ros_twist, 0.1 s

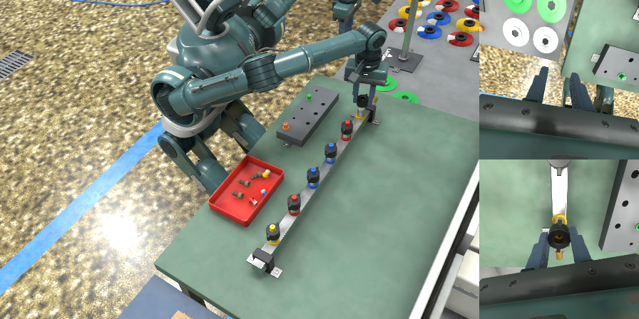R 485 85 119, 1 -1 -100, -97 -22 -1, 31. L 324 299 167, -1 1 -100, 2 -100 -1, 34. Base. Camera 820 -873 986, -44 50 -74, 82 56 -11

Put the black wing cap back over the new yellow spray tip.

right_twist: {linear: {x: 0.001, y: -0.002, z: -0.050}, angular: {x: 0.00, y: 0.00, z: 0.00}}
right_gripper: {position: 0.000}
left_twist: {linear: {x: 0.000, y: 0.000, z: 0.000}, angular: {x: 0.00, y: 0.00, z: 0.00}}
left_gripper: {position: 0.034}
cmd_vel: {linear: {x: 0.000, y: 0.000}, angular: {z: 0.00}}
